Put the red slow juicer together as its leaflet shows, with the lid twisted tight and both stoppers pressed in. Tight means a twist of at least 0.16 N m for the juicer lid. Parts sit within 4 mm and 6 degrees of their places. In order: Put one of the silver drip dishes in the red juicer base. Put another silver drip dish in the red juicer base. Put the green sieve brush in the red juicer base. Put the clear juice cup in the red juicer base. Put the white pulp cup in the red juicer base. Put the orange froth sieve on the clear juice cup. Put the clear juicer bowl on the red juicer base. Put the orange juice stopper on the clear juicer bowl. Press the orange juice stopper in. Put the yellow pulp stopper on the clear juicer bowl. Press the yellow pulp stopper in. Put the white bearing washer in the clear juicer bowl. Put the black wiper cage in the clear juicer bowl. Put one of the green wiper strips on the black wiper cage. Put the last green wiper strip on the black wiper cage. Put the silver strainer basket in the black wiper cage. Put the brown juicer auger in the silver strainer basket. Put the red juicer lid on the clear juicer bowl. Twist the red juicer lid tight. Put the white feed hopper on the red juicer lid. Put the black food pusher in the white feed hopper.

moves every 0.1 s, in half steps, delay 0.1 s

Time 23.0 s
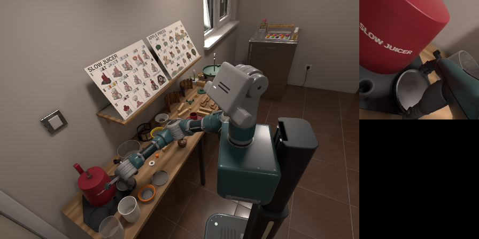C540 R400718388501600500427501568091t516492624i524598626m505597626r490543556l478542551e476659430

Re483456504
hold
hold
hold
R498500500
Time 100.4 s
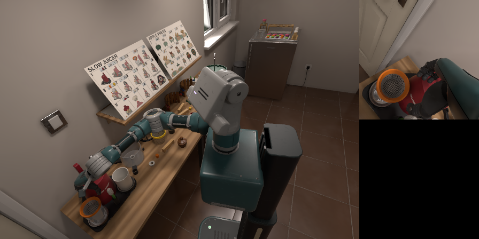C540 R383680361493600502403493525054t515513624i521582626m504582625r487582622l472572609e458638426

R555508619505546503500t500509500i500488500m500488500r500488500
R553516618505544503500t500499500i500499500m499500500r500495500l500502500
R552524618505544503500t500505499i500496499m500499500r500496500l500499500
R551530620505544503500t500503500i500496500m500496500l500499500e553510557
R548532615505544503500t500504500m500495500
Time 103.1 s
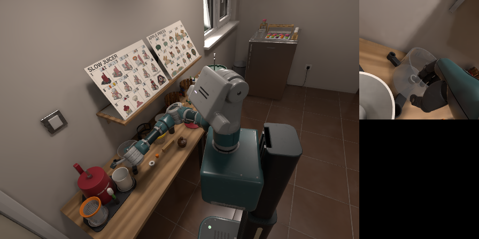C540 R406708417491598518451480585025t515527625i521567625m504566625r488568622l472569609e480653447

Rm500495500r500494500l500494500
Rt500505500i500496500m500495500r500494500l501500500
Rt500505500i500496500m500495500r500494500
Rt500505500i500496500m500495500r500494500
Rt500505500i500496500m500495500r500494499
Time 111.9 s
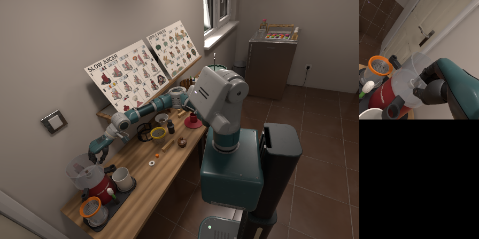C540 R386667384471594484425467443000t515543624i520557625m502553625r488554621l472562609e484633455

hold
hold
Rm497490495r500497499l500497499
hold
R503498497500500500500t498527487i499482492m498492496l500498499
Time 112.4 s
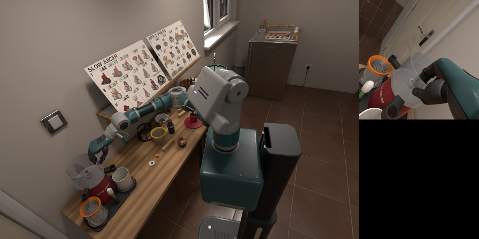C540 R386667385471594484425467443000t515542624i520557625m506553626r488554621l473562609e484633455

Rt498511496i500493497m501497498r500499499l500499500
Rt500499500i501500500m503500500r501500500l501500500
R500496498t500499500i501501500m502501500r500501500l501501500
Rt500498500i501501500m502501500r500502500l500502500
Rt499498500i500502500m501502500r500503500l500503500
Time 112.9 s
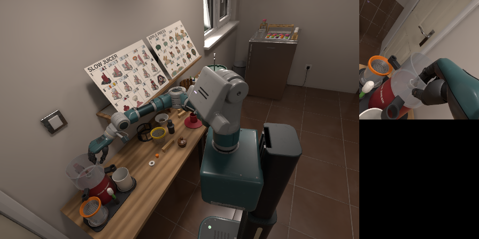C540 R386667384471594484425467443002t516540625i520559625m507555626r488556621l474563609e484632455

Rt499495499i500505499m501504499r500505500l500505500
Rt499488499i500511500m500509500r500509500l499508500
Ri500508501m499508500l499505500
Rt500494501i500503501m497505500l499501500
Rt500499501i500498500l500498500
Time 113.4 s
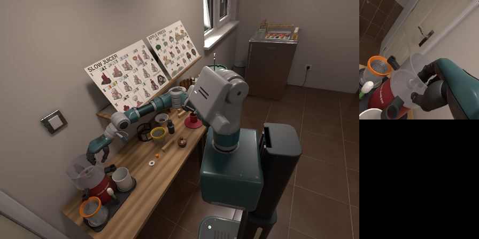C540 R386667385471594484425467443023t515528624i521568626m507565626r488565621l473571609e484632455

R503498497m498500499l500497500
R503488497
R502476498m499500500
R500462498
R501456496
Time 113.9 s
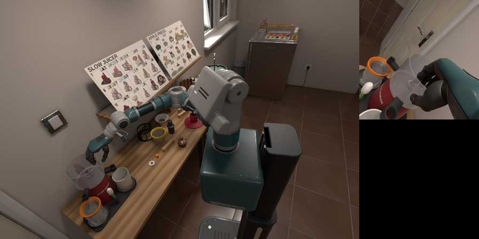C540 R386664385471594484425467443022t515528625i521566625m504565625r488566621l473568609e484631455

R501468496
R503486497
hold
hold
hold
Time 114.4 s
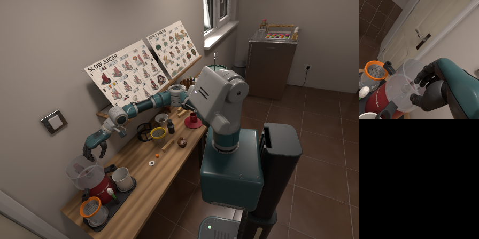C540 R386658385471594484425467443022t515528625i521566625m504565625r488566621l473568609e484629455

Rt500496500i500505501m500502500r500499500
Rt500485502i501517503m500511502r500490494l501496499
Rt500471501i502530501m501526502r502475476l504481490
Rt500467498i502531498m502530501r502477460l507471471
Rt500475496i502521496m502528497r502488455l505479460
Ri501510497m501517497l502491466
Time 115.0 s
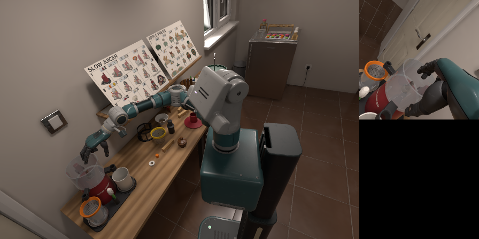C540 R386659385471594484425467443092t515493624i523602625m506598627r490539579l479539580e484629455

Rr500500491l500500484
Rm500502500r500500498l500500495
Rr500500498l500500498
Rr500500498
Rr500501499l500500498
hold
Rl500500498
Rl500501499
R502498498t500508502i500501500m500498500
R513496505502502500500t500514502i500495500m500492500
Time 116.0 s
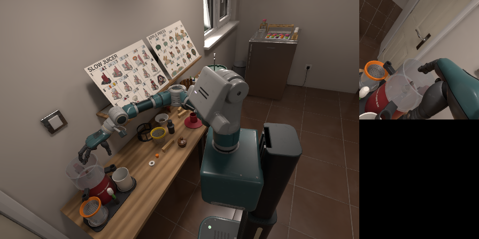C540 R386659385471594484425467443096t515488623i523601626m506606625r490540566l478539560e484629455

R530494513502506500500t500516501i500491500m500488500
R550496525504512499500t500512500i500491499m500488500
R564500535507516497500t500510500i500491499m500488500
R574520545512520494500t500512500i500490500m500488500
R581544551514524493500t500515500i500488500m500488500
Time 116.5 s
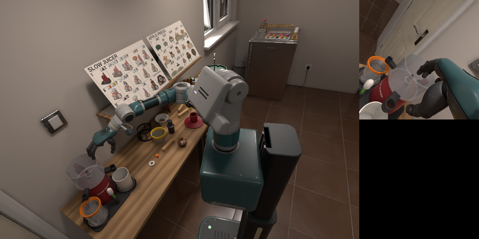C540 R396658391471595490419470449064t515509625i523588625m506589625r490541566l478539560e495628461

R580568555517526489500i500488500m500488500
R576578554517526487500t500502500i500489500m500488500e563508522
R570584555517524487500t500502500i500495500m500495500
R567584558517524489500t500499500i501500500
R566584562515524489500t501510498i500496499m500496499r500500499l501500499
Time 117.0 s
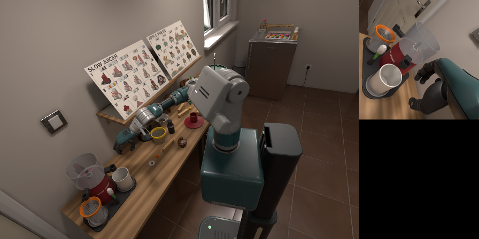C540 R415676407479597509408483465038t515521625i523573625m506573625r490541566l478539560e511631467

R566582562515526489500t500501500i500498500m500498500
R564584561515526489500t500508499i500496500m500496499
R562584561515524489500t500497500i500500501m501500500
R557580558514524491500t500498500
R550576550514522491500i500501500m500501501r500500501
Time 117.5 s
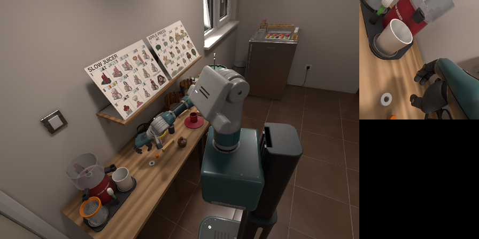C540 R432698424492597524401495485030t515525624i524570626m506570625r490541566l479539559e523636469

R537566537512518492500
R525556524510514494500
R514544511507512495500e488512497
R506534501507508497500e484508498
R500518498
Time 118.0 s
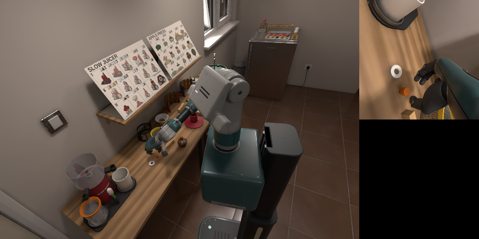C540 R439713432501594533400501499032t515523624i524571626m506571626r490540566l479539559e523639468

hold
hold
hold
R502514500500502500500
R502530502
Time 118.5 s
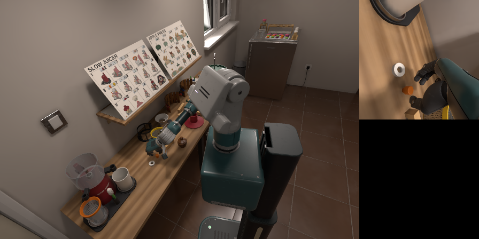C540 R439715432501594534400501500032t515523624i524571626m506571626r490540566l479539559e522640468

R502534500
R502524500
R502512498
hold
hold
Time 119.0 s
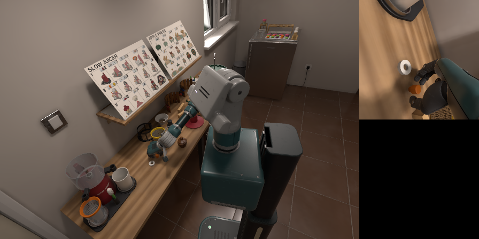C540 R440721432502594534400502500032t515523624i524571626m506571626r490540566l479539559e521642467

Rt500502501i500497500m500496500
Rt500504501i500495500m500494500
Rt500505500i500495500m500494500
Rt500506500i500494500m500494500
Rt500506500i500494500m500494500
Ri500494500m500494500
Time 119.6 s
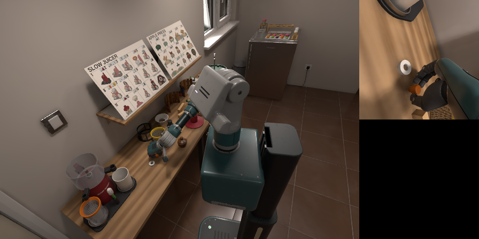C540 R440721432502594534400502500017t515530625i524563626m506562626r490540566l479539559e521642467

Rt500501500i500494500m500499500
Ri500494500
Rt500506498i500498499m500496498
Rt501512496i499497498m500493497r500500498l500500499
Rt501515496i499496498m500492497r500500497l500500497
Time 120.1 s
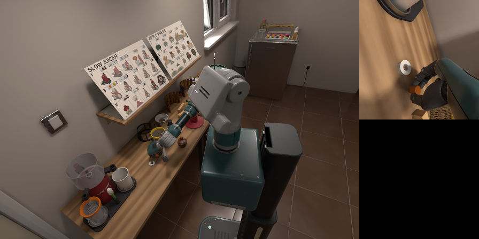C540 R440721432502594534400502500014t515531625i524559626m506561626r490540566l479539559e521642467

Ri499495498r500500497
Rt501513497r500500497l501500497
Ri499494498r500500497
Rt501513496m499492497r500500497l501501498
Rt501514496r500500497l500500498
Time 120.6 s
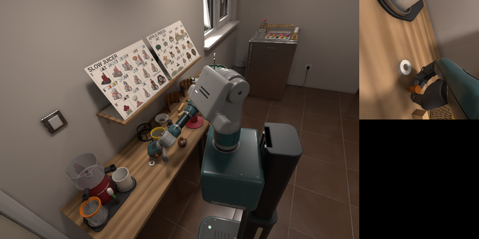C540 R440721432502594534400502500013t515532625i524559625m507561626r490540561l479540555e521642467

R500488498l500500498
R501476496i498494498r500501497l500500498
R497460493500498502500t501514496m500491497l500501498
R495450485500496500500t501515496i498493498
R481440465500492500500t501515495m500491496r499501499l500501499
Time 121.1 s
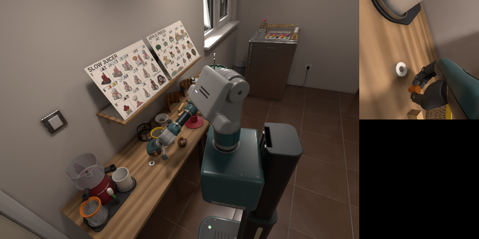C540 R439714431501594534400501499013t515532625i524559625m507560626r491541557l479540552e522640468

R466436439500490500500r499501499l500501499
R455436418500490500500e429498488
R450438405500488500500e410498480
R446440402500488500500t501516495r500501499e402496472
R445440400500488500500
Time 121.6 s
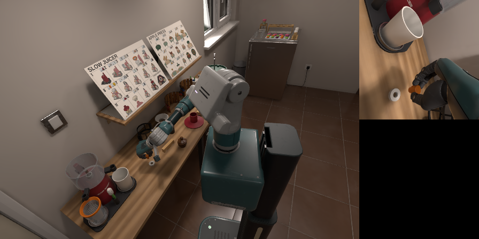C540 R428698412497594534401501489013t515532625i523559626m507560626r490542556l478541551e504639464

R445440400500490500500
R445442400500488500500
R444442401500488500500e406484444
R442440403500488502500e411478439
R442440403500490502500e414472434
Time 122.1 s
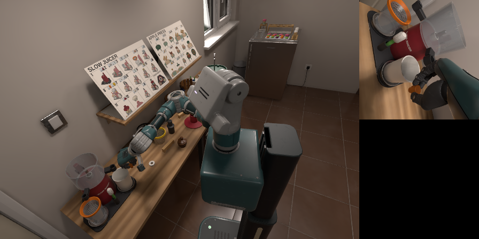C540 R413684387494594533402501479013t515532625i523559626m507560626r490543556l478541551e478636450

R440444403500490502500
R435444406500488502500
R432444409500488502500
R425448414500488502500
R418456418500490500500t502517495i499492497m499490496e446472418
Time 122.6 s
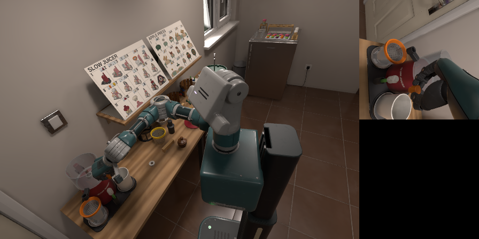C540 R395670364490594532405500470013t515532625i523559626m507560626r490543556l478541551e460630430

R409466429500490500500
R409478439498490500500
R428500457498490500500
R451522473498492500500
R476534488
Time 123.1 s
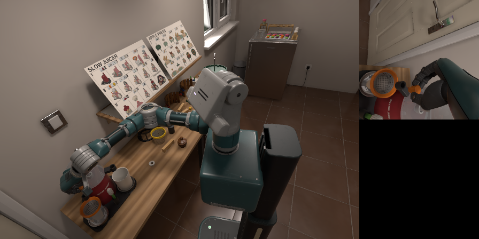C540 R376667350489595531407502462013t516531625i524558625m506560626r490543556l478541551e451627413

R493532496500498502500
R502520500500498502500
hold
hold
hold
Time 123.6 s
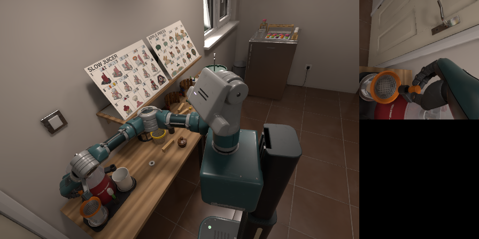C540 R374671350489595530408501461013t516531625i524558625m506560626r490543556l478541551e451630412

hold
R500504498
R500508498498500500500
R500510498
R500508498498500502500
R500508498
R502510498
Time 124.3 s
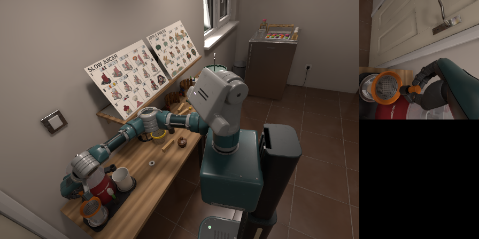C540 R374674349488595529408500461013t516531625i524558625m506560626r490543556l478541551e451632413

R502510500
R502510498
R502508498
R503508497
R500510498
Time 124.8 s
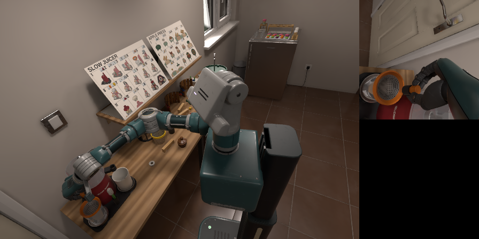C540 R374676350488595529408500461013t516531625i524558625m506560626r490543556l478541551e452633413

R500510498
R502500498
hold
hold
hold
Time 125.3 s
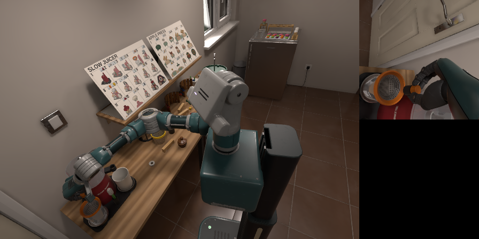C540 R374677350488595529408500461013t516531625i524558625m506560626r490543556l478541551e452634413

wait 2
R500498498t500516495i499494498m500492496
Rt500507498i499497499m500496498
Rt500499500i500501500m499500500
R502496498i500501500m500501500
Rt500499500i500502500m500502500
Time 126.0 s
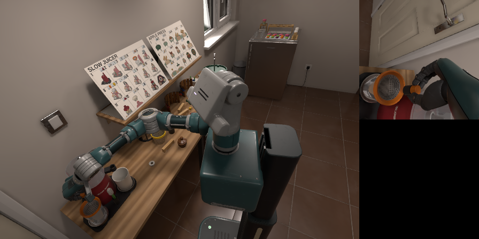C540 R374677350488595529408500461015t515530625i524559625m506561626r490543556l478541551e451633413

Rt500498500i500502500m500502500
Rt500496500i500504500m500504500
Rt500493500i500508500m500508500r500500503l500500503
Rt500496500m500506499r500499504l500499503
Rr500498507l501498506
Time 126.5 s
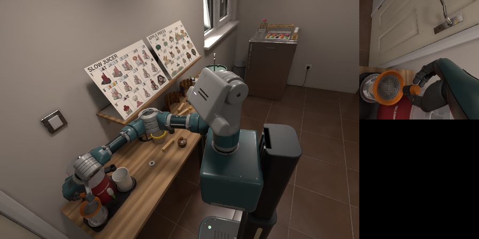C540 R374676350488595529408500461028t515524625i524566625m506568626r490542558l478541552e452633413

Rt500501500r500499504l500499503
R502488498r500501503
R501476496r500500502l500500502
R495472495502500500500r500500502
R488480491
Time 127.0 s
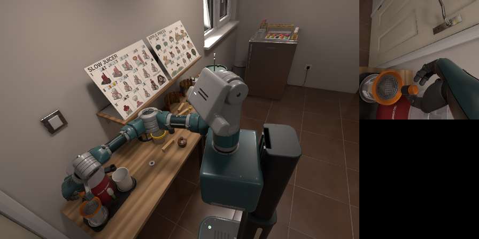C540 R374673350488595529408500461030t515524625i524569625m506569625r490541564l478540557e451632412

R482490488504500501500r500499501l501500501
R478496487506500501500r500499501l501500501
R484504490r500499501
R492508492l500499501
hold
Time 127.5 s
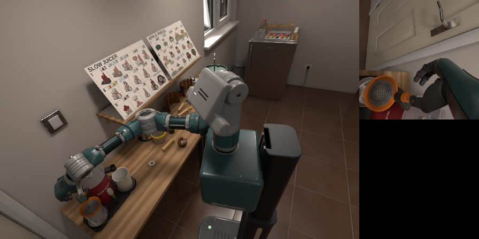C540 R369672347488594532408501461030t515524625i524569625m506569625r490540566l479539559e449631407

R500502498
hold
hold
R503504497
R503510495
R504512493
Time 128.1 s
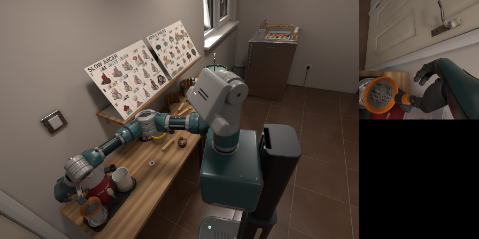C540 R369673347488594532408501461030t515524625i524569625m506569625r490540566l479539560e449631407

R502514492
R501516494
R502518498t501500499
R502518500
R501522504t501499500
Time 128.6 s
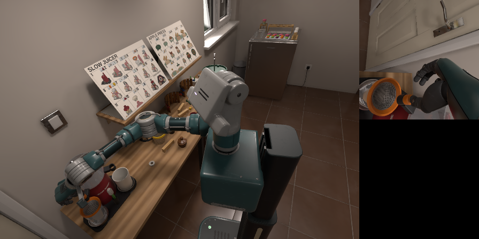C540 R369676346488594532408501461029t514525624i524569625m506569625r490540566l479539560e449633406

R499526504
R499528506
R498528508t503499501
Rt504499501
Rt505499501
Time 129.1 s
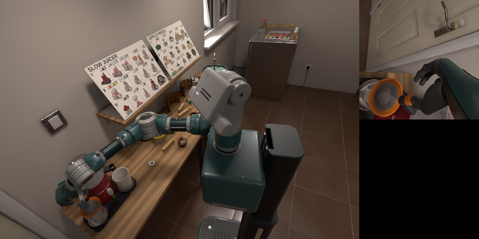C540 R370676345488594532408501461029t512525623i524569625m506569625r490540566l479539560e449633405

Rt506499502
hold
R500520508t507499502
R499514506t507498501
R499506504
R502500502
R503494503t505498501
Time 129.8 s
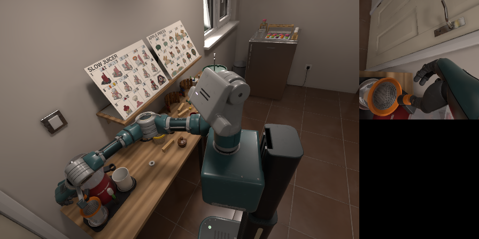C540 R369676346488594532408502461030t516524625i524569625m506569625r490540566l479539560e449633405

R503488505
R503484505
R503484505t501499500
R502484502t500499500e500488502
R500484500t499500499e500486500
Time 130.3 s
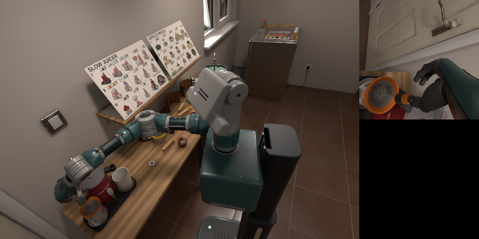C540 R369673348488594532408501461031t519523625i524569625m506569625r490540566l479539560e449631407

R500486498t497501499
Rt497501499
hold
hold
R502486498
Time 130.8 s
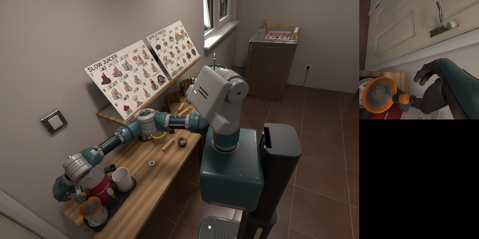C540 R369671347488594532408501461030t516524624i524569625m506569625r490540566l479539560e449630407

R506474499t499500500
R521466507
R539468517
R566478533
R590490545
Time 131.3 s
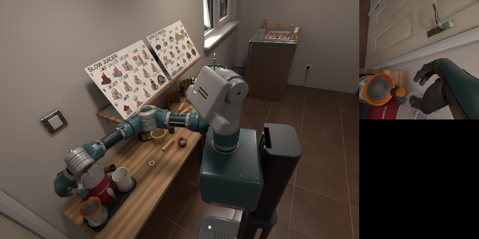C540 R376664351487594532408501461030t515524624i524569625m506569625r490540566l479539560e452627414

R607502555e542508589
R612508558e548506589
R616514561e556510588
R616518561e562512588
R610514557
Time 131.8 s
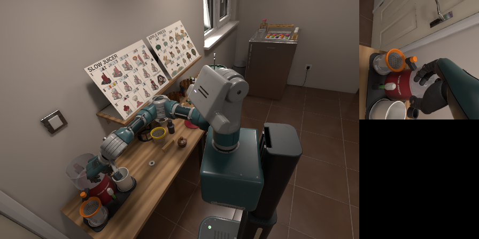C540 R404666366487594531408500461030t515524624i524569625m506569625r490540566l479539560e465629437

R601514553
R583510541
R565510531
R545508520
R531506515
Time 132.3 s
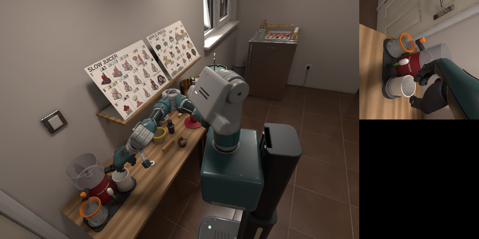C540 R423669377487594531408500461030t515524624i524569625m506569625r490540566l479539560e477631450

R519502508
hold
hold
hold
B500499500
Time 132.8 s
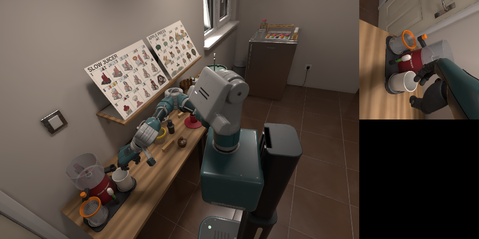C540 R425669378488594532408501461030t515524624i524569625m506569625r490540566l479539560e479632451

B499497500
B498493500
B497489500
B496485500
B495481499
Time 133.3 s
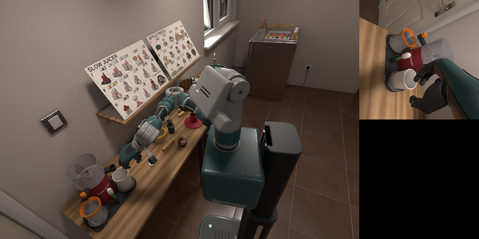C540 R427669382488594532408501461030t515524624i524569625m506569625r490540566l479539560e481631455

B494477499
B493474499
B492471500
B491468500
B490464499
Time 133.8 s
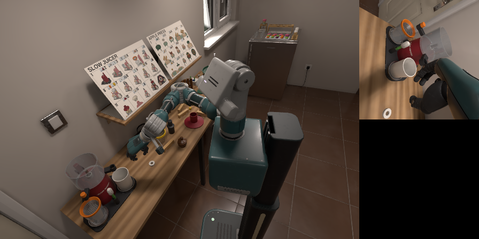C540 R435669394488594532408501461030t515524624i524569625m506569625r490540566l479539560e489632467

B490461499
B489458499
B488455499
B487452499
B487450499
